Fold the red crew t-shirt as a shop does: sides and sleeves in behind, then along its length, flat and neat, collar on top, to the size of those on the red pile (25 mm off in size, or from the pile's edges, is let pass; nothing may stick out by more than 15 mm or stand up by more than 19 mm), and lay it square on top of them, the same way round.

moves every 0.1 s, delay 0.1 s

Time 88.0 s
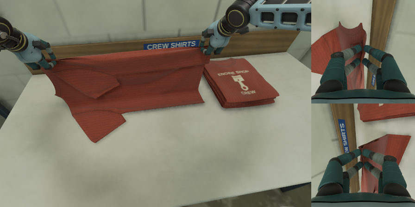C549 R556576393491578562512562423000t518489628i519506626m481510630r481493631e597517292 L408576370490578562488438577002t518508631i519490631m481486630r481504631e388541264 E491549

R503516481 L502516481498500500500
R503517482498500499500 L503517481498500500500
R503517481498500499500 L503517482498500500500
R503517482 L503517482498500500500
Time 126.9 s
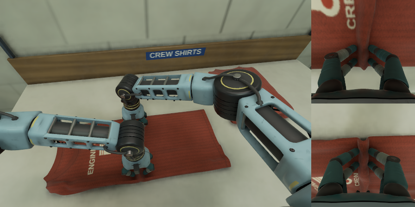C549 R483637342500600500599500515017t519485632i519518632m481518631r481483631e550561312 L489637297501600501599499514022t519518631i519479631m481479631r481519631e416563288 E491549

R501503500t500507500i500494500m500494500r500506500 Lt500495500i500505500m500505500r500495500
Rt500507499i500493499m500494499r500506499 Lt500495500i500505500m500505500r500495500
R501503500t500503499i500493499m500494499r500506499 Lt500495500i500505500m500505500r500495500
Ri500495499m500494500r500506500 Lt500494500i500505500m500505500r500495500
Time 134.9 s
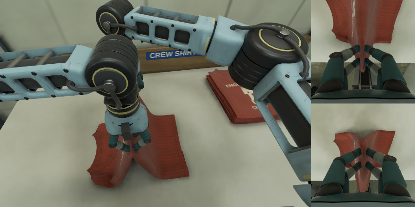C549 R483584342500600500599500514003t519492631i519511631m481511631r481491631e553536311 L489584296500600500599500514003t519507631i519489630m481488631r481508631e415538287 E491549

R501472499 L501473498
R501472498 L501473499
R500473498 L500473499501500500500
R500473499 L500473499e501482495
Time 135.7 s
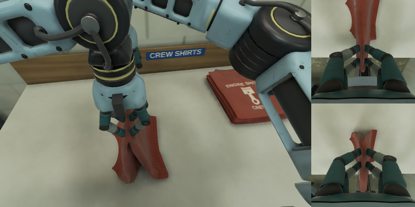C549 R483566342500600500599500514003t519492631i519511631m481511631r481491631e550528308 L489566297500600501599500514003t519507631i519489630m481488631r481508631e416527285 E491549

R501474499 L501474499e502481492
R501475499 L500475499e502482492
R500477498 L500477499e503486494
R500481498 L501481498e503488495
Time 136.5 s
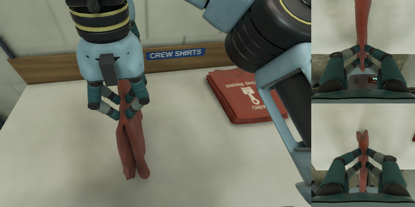C549 R483551342500600500599500514003t519492631i519511631m481511631r481491631e545522304 L490551296500600500599500514003t519507631i519489630m481488631r481508631e418516280 E491549

hold
R501499498
L500499499
hold
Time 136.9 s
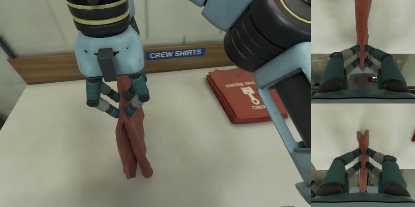C549 R483550342500600500599500514003t519492631i519511631m481511631r481491631e544521304 L490550297500600500599500514003t519507631i519489630m481488631r481508631e418515279 E491549

hold
hold
hold
R502499499500501500500 L500499499500501500500
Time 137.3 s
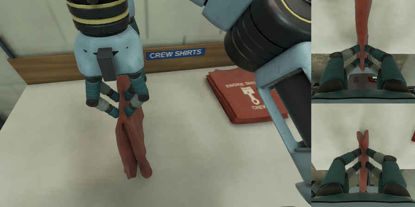C549 R483550342500600500599500514003t519492631i519511631m481511631r481491631e544521304 L489550297500600500599500514003t519507631i519489630m481488631r481508631e418515279 E491549

R503498499500502500500 L499498498500502500500
R504497499500504500500 L498497498500504500500
R505496499500505500500 L497496498500505500500
R507495499500507500500 L496495499500506500500
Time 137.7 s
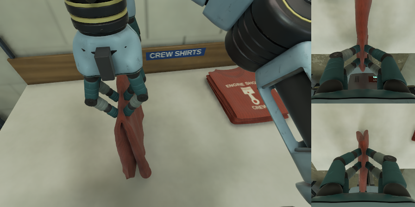C549 R483549342500600500599500512003t519492631i519511631m481511631r481491631e544521304 L489549296500600500599500512003t519507631i519489630m481488631r481508631e418515279 E491549

R508494500500508500500e505494498 L495494499500508500500
R510493500501510500500e507491497 L495493500501509500500e496497495
R511492500501511500500e507491497 L494492500501511500500e495493492
R512490500501512500500e508493498 L492491500501512501500e495492491
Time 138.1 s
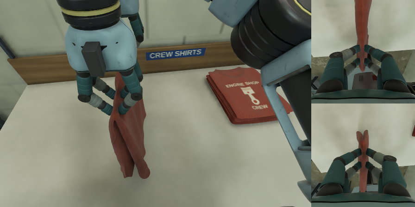C549 R486548342500600500600500503003t519492631i519511631m481511631r481491631e546519303 L487548296500600500600500503003t519507631i519489630m481488631r481508631e417515278 E491549

R513490500501513501500e508494499 L491490501501514501500e495492491
R513490501501514501500 L490490503501515501500t499471481e495492491
R513490501501515501500i500460469 L490490504502515501500e495495493
R513489501502515500500 L491490505502514501500e495498496
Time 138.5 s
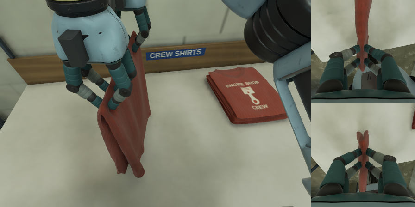C549 R490545343499600501599501488003t518492631i519511631m481511631r481491631e550516303 L484545297500600501599500488003t519507631i519489630m481488631r481508631e415512275 E491549

R513490501502515500500 L491490506502514501500e496497495
R513490501503515500500 L490490507502514501500e496495493
R512490501502514501500 L490490508503515501500e497495493
R512490501503514501500 L491490509503515501500e497494492
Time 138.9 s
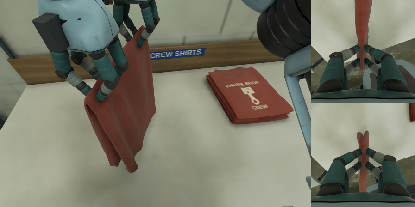C549 R494541344499600504596502471003t518492631i519511631m481511631r481491631e554515302 L481541300500600503596501471003t519507631i519488631m481488631r481508631e413511273 E491549

R512490501503514501500 L491490510503515502500e498493492
R512490502503515501500 L491490511504514502500e499495494
R511490501503515502500 L491489512504514502500e499498497
R510490501504515502500 L491490513504514502500e499497497
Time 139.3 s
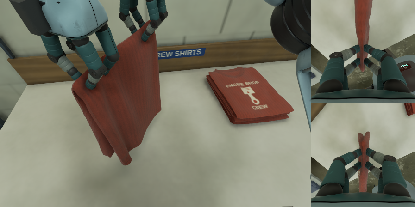C549 R498538345499600507589504455003t518492631i519511631m481511631r481491631e557513301 L477538304499600507589504455003t519507631i519488631m481488631r481508631e412508270 E491549

R510490502504514502500 L491490513504514502500e500494495
R510490502504514502500 L492490514504514503500e501495496
R510489502504514502500 L492489515505514503500e502497498
R509488502504514503500 L493488516505514503500e503496498
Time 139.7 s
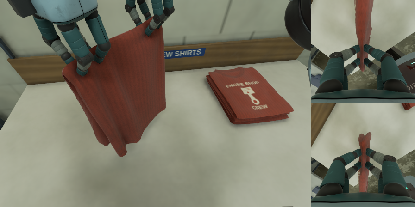C549 R501535346498599512580509441003t517492631i519511631m481511631r481491631e561511300 L474535309498599512581508441003t520507631i519488631m481488631r481508631e412507269 E491549

R509489502505514503500 L492489517505514503500e502495496
R508492502505514503500 L492492517505514503500e502496497
R508495502505513503500 L492495517505514503500
R507498502505513503500 L493498518506514504500
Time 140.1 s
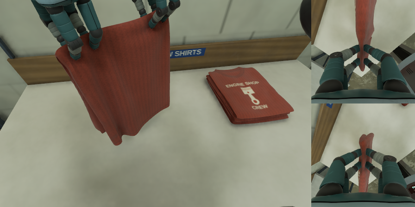C549 R504531347497598518569515429003t517492631i519511631m481511631r481491631e564509299 L471531315497599517570514430002t520507630i519488631m481488631r481508631e413505268 E491549

R507499503505513504500 L493499520506513504500
R507500503505514504500 L494500521506513504500
R506500503505514504500 L495499521506513504500
R505499503505513504500 L495500521506513505500
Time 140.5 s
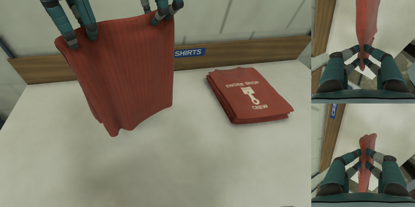C549 R506531349496597524557522421003t517492631i519511630m481511631r481491631e568509298 L469531323497597524557521421002t520507630i519488631m481488631r481508631e413506269 E491549

R505499503506512505500 L495499521506513505500
R505499504506513505500 L495499521506513505500
R505500504506513505500i500460470 L495499522507513505500
R504500504506513506500 L496500523507512506500
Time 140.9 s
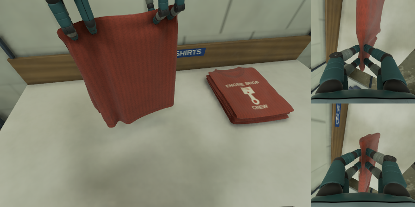C549 R508531350495595531543530415002t517492631i519511630m481510631r481491631e572508297 L467531331496595530543529414002t520506630i519488631m481488631r481508631e413508271 E491549

R503500504506512506500 L496500523507512506500
R502499504506511506500 L497500522506511506500
R502499504505510505500 L497499520506510505500
R501499504505509505500 L497499518506509505500
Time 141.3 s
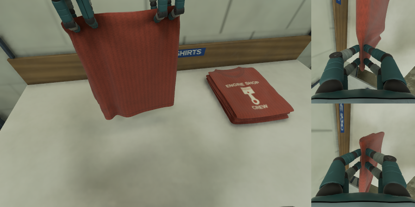C549 R509531353494592538528539412002t517492631i519511630m481510630r481491631e575508297 L465531339494592538528538412002t520506630i519488631m481488631r481508631e414509273 E491549

R501499503505508504500 L498499516505508504500
R501499502504507504500 L498499513504507504500
R501499501503505503500 L499499510504506503500
R501500501502504502500m500461470 L499499508503504503500
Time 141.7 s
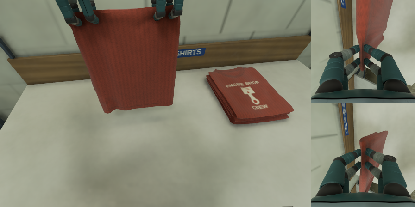C549 R509531354493589544517545412002t517492631i519511630m481510630r481491631e576508296 L464531346494590543518544412003t520506630i519488631m481488631r481508631e415510274 E491549

R500499501502503502500 L499500505502503502500e502499500
R500499500 L500500503501502501500
hold
L500499499501501500500
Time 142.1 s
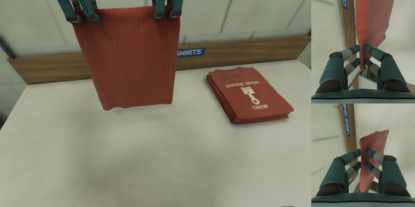C549 R509531355493588546513547413002t517492631i519510630m481510630r481491631e577508296 L464531348493589546513546412003t520506630i519488631m481488631r481508631e416510274 E491549

hold
hold
hold
hold
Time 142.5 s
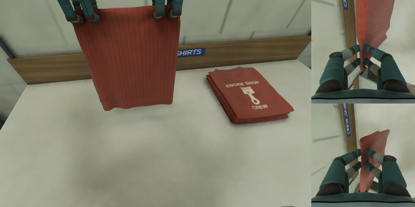C549 R509531355493588547513547413002t517492631i519510630m481510630r481491631e577508296 L464531349494588546513547413003t520506630i519488631m481488631r481508631e416510274 E491549

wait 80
B500499500
B500495500
B501489500
B501481500
B501473500
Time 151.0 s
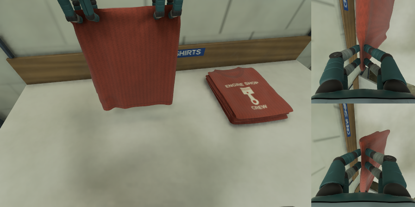C549 R509531355493588547513547413002t517492631i519510630m481510630r481491631e578508296 L464531349494588546513547413003t520506630i519488631m481488631r481508631e417510274 E491549

B502465500
B502458500
B502452500
B502447500
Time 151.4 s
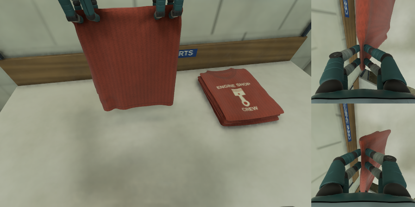C549 R510531355493588547513547413002t517492631i519510630m481510630r481491631e578508296 L464531349494588546513547413003t520506630i519488631m481488631r481508631e416510274 E491549

B503442499
B503438499
B504434500
B504431500
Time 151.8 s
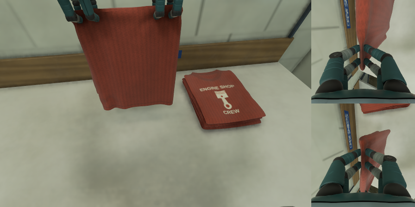C549 R509531355493588547513547413002t517492631i519510630m481510630r481491631e578508296 L464531349494588546513547413003t520506630i519488631m481488631r481508631e416510274 E491549

B504429500
B503428499
B503427500
B503428500
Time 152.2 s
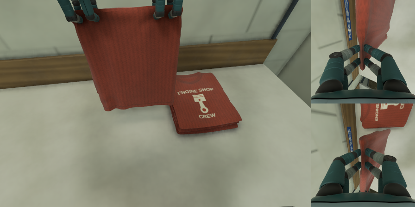C549 R509531355493588547513547413002t517492631i519510630m481510630r481491631e577508296 L464531349494588546513547413003t520506630i519488631m481488631r481508631e416510274 E491549

B504429500
B504432499
B503434499
B503438500
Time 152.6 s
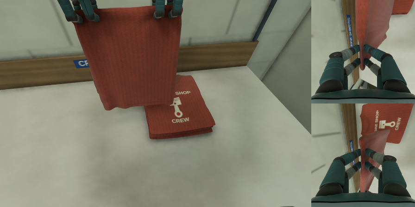C549 R509531355493588547513547413002t517492631i519510630m481510630r481491631e577508296 L464531349493588546513547413003t520506630i519488631m481488631r481508631e415510274 E491549

R499499497 B503443500
B503449500
B502454500
L497499498 B502460500
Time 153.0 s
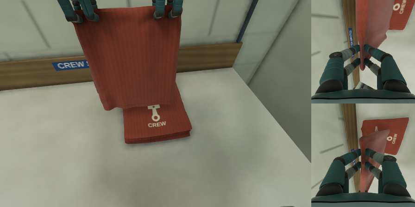C549 R509531355493588547513547413002t517492631i519510630m481510630r481491631e576508296 L464531349493588546513547413003t520506630i519488631m481488631r481508631e415510274 E491549

B502467500
B501475500
B501482500
B500490500
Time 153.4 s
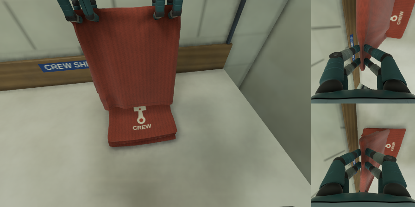C549 R509531355493588547513547413002t517492631i519510630m481510630r481491631e576508296 L464531348493588546513547413003t520506630i519488631m481488631r481508631e414510274 E491549

hold
hold
hold
hold
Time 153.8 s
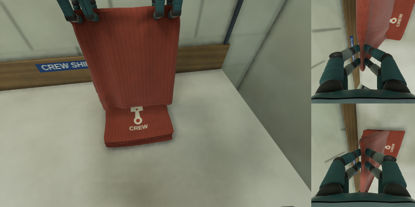C549 R509531355493588547513547413002t517492631i519510630m481510630r481491631e577508296 L464531348493588546513547413003t520506630i519488631m481488631r481508631e415510274 E491549

hold
hold
hold
hold
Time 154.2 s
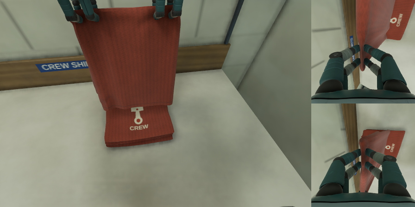C549 R509531355493588547513547413002t517492631i519510630m481510630r481491631e577508296 L464531349493588546513547413003t520506630i519488631m481488631r481508631e415510274 E491549

hold
hold
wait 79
R500499500 L500499500
R500499502501500500500 L499499502501500500500
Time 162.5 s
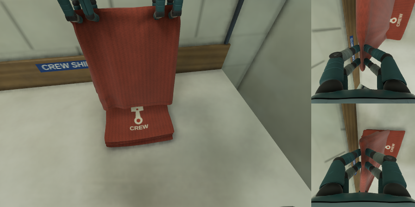C549 R509531355493588547513547413002t517492631i519510630m481510630r481491631e577508296 L464531349494588546513547413003t520506630i519488631m481488631r481508631e416510274 E491549

R499500505502500500500 L499500504502500501500
R498500507 L498500507
R498500509503501501500 L498500509503501501500
R498499511504501501500 L498499511504501500500
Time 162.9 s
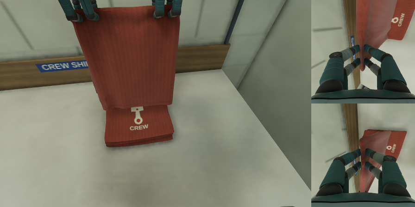C549 R509531357493588548513548413002t517492631i519510630m481510630r481491631e577508296 L464531350493588547513548413003t520506630i519488631m481488631r481508631e416510274 E491549

R497499514505500501500 L497500514505500501500
R497499516505500501500 L497500516505500501500
R496500518505500501500 L496501519506500501500
R496501520506501501500 L496501520506500501500
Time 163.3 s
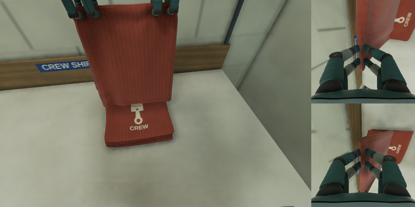C549 R508531362492585552513552416002t517492631i519510630m481510630r481491631e575509297 L463531355492585551512552415002t520506630i519488631m481488631r481508631e417511275 E491549

R495501522507500501500 L496501521507500501500
R495501522507500501500 L495500521507501501500
R496501522507500502500 L496500522507501501500
R496502522507500502500 L496501522507500502500
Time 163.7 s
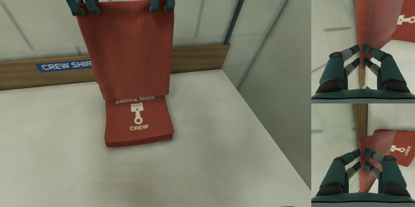C549 R506531370492582557512558419002t517492631i519510630m481510630r481491631e572510299 L461531363492582557512558419002t520506630i519488631m481488631r481507631e418512277 E491549

R496501522507500502500 L496501522507500502500
R496501522508500501500 L496502522508500502500
R496501522508501501500 L496502522508500501500
R496502522508501501500 L496502521508500501500
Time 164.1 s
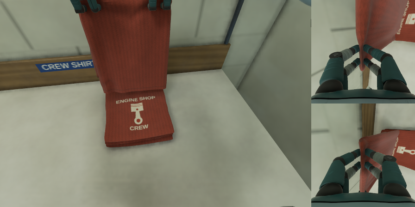C549 R505532378490577563511564424002t517491631i519510630m481510630r481491631e570512300 L460532371490577563511564424002t520506630i519488631m481488631r481507631e420514279 E491549

R496502522507501501500 L496501521507500501500
R497502522507500502500 L496501522507501501500r500462469
R496502521507500501500 L496502522507501501500
R496502522507500502500 L496503522507501501500
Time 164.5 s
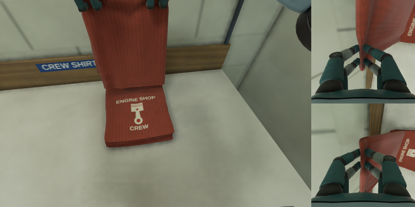C549 R503533386490572569510570429002t517491632i519510630m481510630r481491631e567514302 L458533380490572569511570429002t520506630i519487631m481488631r481507630e422516281 E491549

R496503522507500501500 L496503521507500501500
R496504522507500501500 L496504521507500502500
R497504521507500501500 L496504522507500502500
R497505521506500501500 L496504522507500502500
